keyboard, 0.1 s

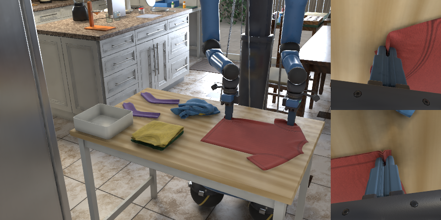R 279 710 1477, 0 100 0, 53 0 85, 4. L 548 710 1396, 0 100 0, -53 0 -85, 4. Base. Camera 1505, -1 41 91, 100 3 0

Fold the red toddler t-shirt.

R> x4 L> x4
